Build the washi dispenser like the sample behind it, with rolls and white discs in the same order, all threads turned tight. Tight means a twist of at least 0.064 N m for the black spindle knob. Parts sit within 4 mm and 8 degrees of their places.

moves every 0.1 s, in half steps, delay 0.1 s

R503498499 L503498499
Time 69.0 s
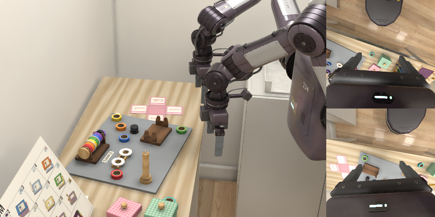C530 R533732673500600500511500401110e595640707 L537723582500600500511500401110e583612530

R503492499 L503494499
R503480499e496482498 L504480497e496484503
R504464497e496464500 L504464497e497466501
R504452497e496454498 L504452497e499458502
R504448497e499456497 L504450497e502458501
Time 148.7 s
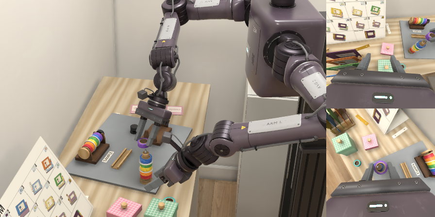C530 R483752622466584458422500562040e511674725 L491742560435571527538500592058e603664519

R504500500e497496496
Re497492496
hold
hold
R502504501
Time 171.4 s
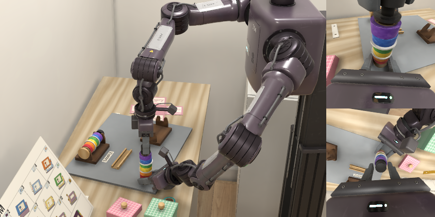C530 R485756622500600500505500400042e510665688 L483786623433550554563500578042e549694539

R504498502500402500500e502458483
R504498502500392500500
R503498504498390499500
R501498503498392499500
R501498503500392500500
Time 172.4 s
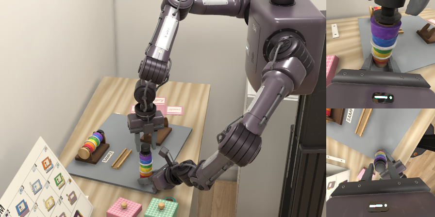C530 R485756622500600500594500535042e512650683 L483786623433550554563500578042e549694540

R501498503500392500500e501508494
R502498501500390500500e502504492
R504500502499392502500e501504494
R503498504499392502500e500502500
R503498504500392500500e501502498
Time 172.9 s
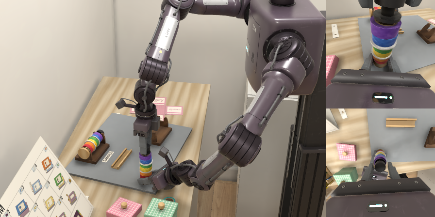C530 R485756622500600500518500598042e512650683 L483786623433550554563500578042e549694540

R501498503500390500500e502506492
R502498501500392500500e500506496
R504498502500392500500e501504494
R503498504500392500500e501500498
R503498504500390500500e501500498
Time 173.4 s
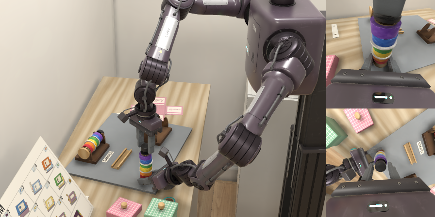C530 R485756622500600500425500566042e512650683 L483786623433550554563500578042e549694540

R504498502500390500500e501502498
R502498501500392500500e501506494
R502500501500392500500e500508496
R501498503500392500500e500504500
R503498504500392500500e502498496
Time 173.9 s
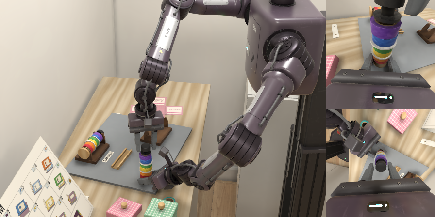C530 R485756622500600500405500470042e512650683 L483786623433550554563500578042e549694539

R503498504500392500500
R504498502500416500500
R504498502500458500500
hold
hold
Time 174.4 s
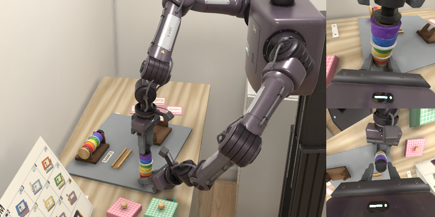C530 R485756622500600500455500411042e513647681 L483786623433550554563500578042e549694539

R501500503500502500488
hold
R504498502
hold
hold
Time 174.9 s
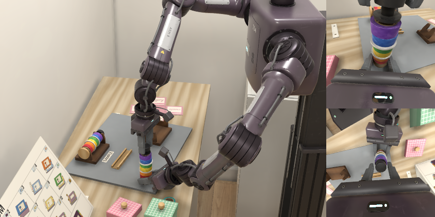C530 R485756622500600500455500411033e513647681 L483786623433550554563500578042e549694539

R503498504500500500497
R503498504500524500500
R503498504500568500500
R503498504498598499496
R503498504498608499509
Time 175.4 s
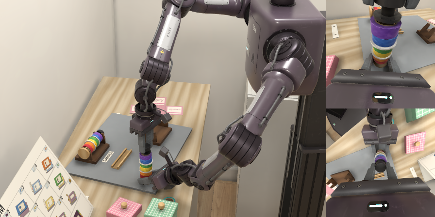C530 R485756622500600500435500424031e512649682 L483786623433550554563500578042e549694539

R503498504500608500500
R504498502500608500500
R504498502500610500500
R503498504500608500500
R503500504500608500500e502520501
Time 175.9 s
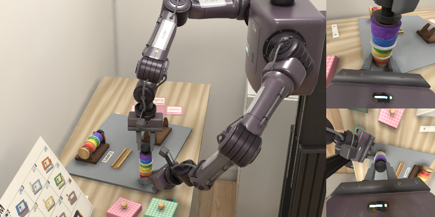C530 R485756622500600500401500516030e510658686 L483786623433550554563500578042e549694539

R503500504500608500500e502510496
R503498504500608500500e502504496
R503498504500608500500e502502496
R503498504500608500500e499498493
R503498504500608500500e502502496
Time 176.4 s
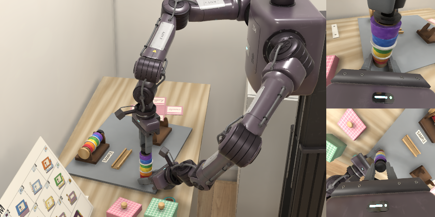C530 R485756622500600500472500596031e510660687 L483786623433550554563500578042e549694539

R503498504500610500500e498502495
R503500504500610500500e500504496
R504498502500608500500e499500493
R504498502500608500500e501500494
R503498504500608500500e499502493
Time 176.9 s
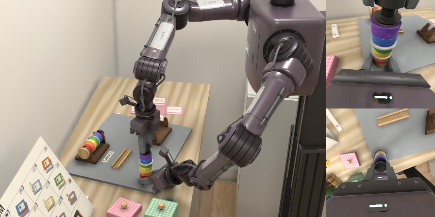C530 R485756622500600500560500580031e510660687 L483786623433550554563500578042e549694539

R503498504500608500500e498506495
R503500504500610500500e501500494
R503500504500610500500e499502493
R504498502500608500500e499504493
R504498502500608500500e499504493
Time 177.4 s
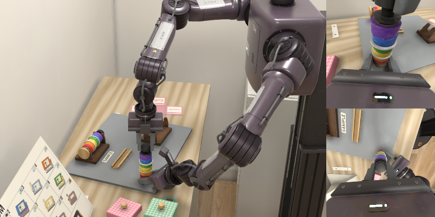C530 R485756622500600500599500490031e510660687 L483786623433550554563500578042e549694539

R503498504500608500500e499502493
R503498504500608500500e501502494
R503498504500610500500
R503498504500608500500
R503498504498584499500
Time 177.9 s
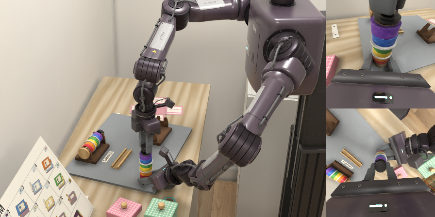C530 R485756622500600500543500410031e510662687 L483786623433550554563500578042e549694540

R503498504498540499500
R503498504500510500500
R504498502
hold
R503498504500500500510
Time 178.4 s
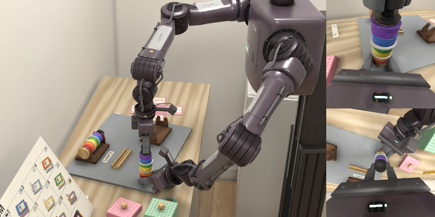C530 R485756622500600500506500400031e510665688 L483786623433550554563500578042e549694539

R503498504
hold
hold
hold
hold
R502498501500476500500e504486493
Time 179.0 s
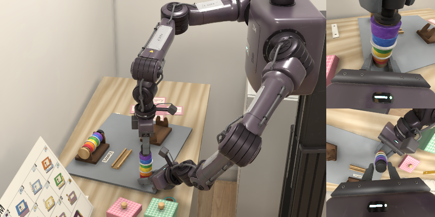C530 R485756622500600500505500400041e510665688 L483786623433550554563500578042e549694539

R502498501500434500500
R502498501500406500500
R503498504500398500500
R503498504499398502500e502474492
R503498504499396502500
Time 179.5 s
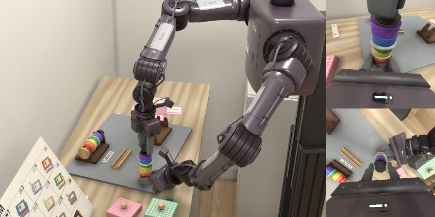C530 R485756622500600500570500428041e510659686 L483786623433550554563500578042e549694539

R503498504500396500500e506470483
R502498501500396500500
R502498501500398500500
R503498504500398500500
R503498504500396500500e504490493
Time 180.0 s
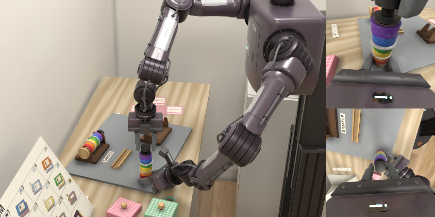C530 R485756622500600500600500508041e511652683 L483786623433550554563500578042e549694540

R504498502500396500500e502500496
R504498502500398500500e501508494
R501498503500396500500e501506494
R501498503500396500500e501500498
R504500502500396500500e501500498
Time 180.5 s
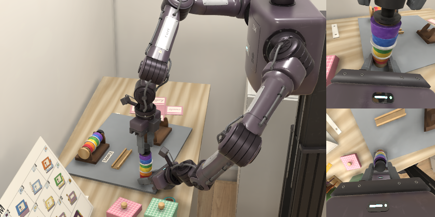C530 R485756622500600500548500587041e512651683 L483786623433550554563500578042e549694540

R504498502500420500500
R503498504500462500500
Re499506502
hold
R501498503499500502497
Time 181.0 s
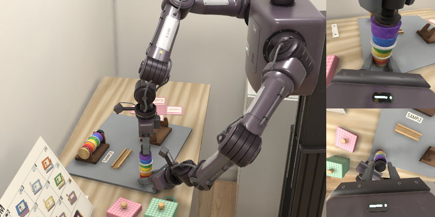C530 R485756622500600500494500600041e512650682 L483786623433550554563500578042e549694539

R502498501
hold
hold
hold
R503498504500500500497
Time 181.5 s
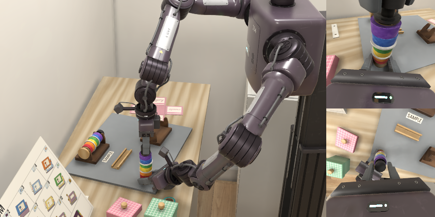C530 R485756622500600500494500600038e512650683 L483786623433550554563500578042e549694539

hold
R501498503500500500497
hold
R504498502500500500497
hold
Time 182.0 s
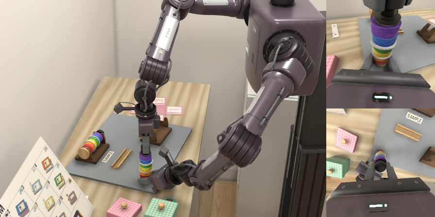C530 R485756622500600500494500600031e512650683 L483786623433550554563500578042e549694539

hold
R504498502498524499500
R502500501498566499500
R501500503500594500500
R503498504500602500500
R503500504500602500500
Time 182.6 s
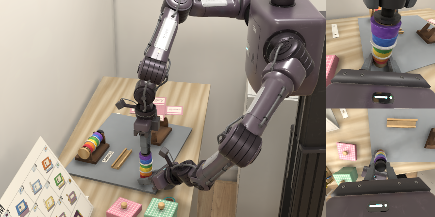C530 R485756622500600500535500594031e511654684 L483786623433550554563500578042e549694539

R503500504500602500500
R503498504500602500500e499524502
R503498504500602500500e500508496
R503500504500602500500e501502494 L502498501
R503500504500604500500e502504496
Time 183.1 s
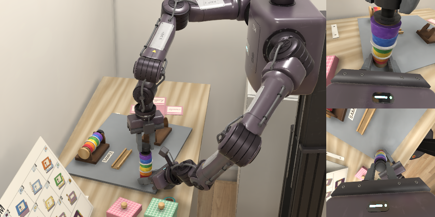C530 R485756622500600500597500524031e510661686 L483786623433550554563500578042e549694540

R503500504500604500500e501500494
R504498502500604500500e501502494
R504498502500604500500e504504497 L501498503500498500500
R504500502500602500500e503502495
R502498501499604502508e500504496
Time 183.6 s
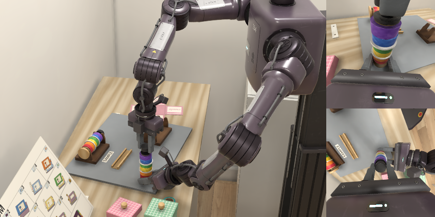C530 R485756622500600500574500433032e510661686 L483786623433550554563500578042e549694540

R503498504499604502508
R503498504498580499500
R503498504498540499500
hold
hold
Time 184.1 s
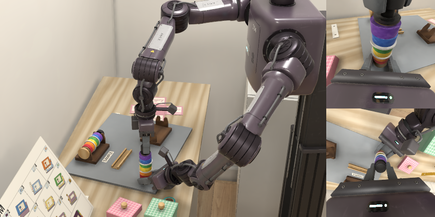C530 R485756622500600500509500400031e510664688 L483786623433550554562500578042e549694540

hold
R501498503500500500508
hold
hold
hold
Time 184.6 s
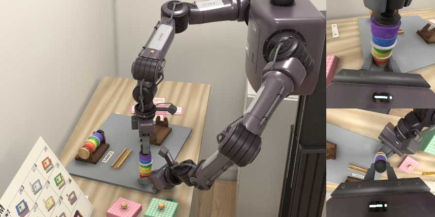C530 R485756622500600500508500400031e510664688 L483786623433550554562500578042e549694540

R504498502500500500529 L504498502499500502516
hold
L504498502500500500500
hold
hold
hold
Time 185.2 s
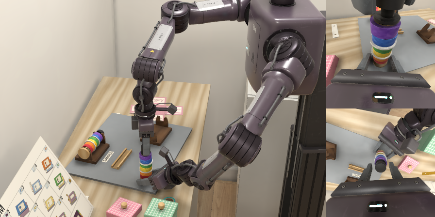C530 R485756622500600500508500400058e510664688 L483786623433550554562500578058e549694540

R503494504 L503494499
R503482504 L509486496
R502472501498492504500 L517476488
R502468501495478506500 L526464484
R502474501490460511500 L530456481
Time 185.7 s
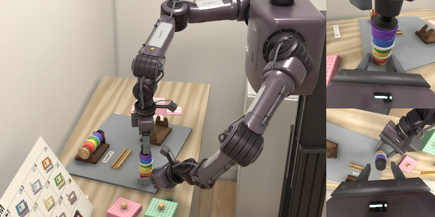C530 R485753622499600499511499401060e510662689 L485783622432550554562500578058e551692537

R502484501487442516500e493476541 L531452480
R501492503485430521500e495474545 L527452473500498500500
R501494503487426525500 L523452464498496499500
R503494504488426528500 L518454451496494494500
R503492504491426531500 L509450433494488490500
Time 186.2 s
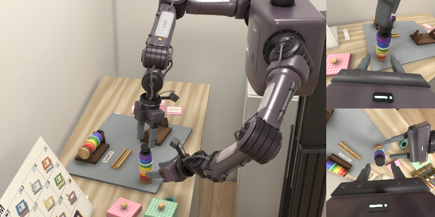C530 R485749622487598485562496421060e508656701 L492771614432551552561500579058e560683527

R504494504494428535500e502480541 L505450424492486489500
R505494507496430538500 L504450421492486489500
R507494508497430541500 L502450420493484487500
R506494510499432542500e506478532 L504452421493484487500
R506494510502434546500e507476526 L503452423493486487500
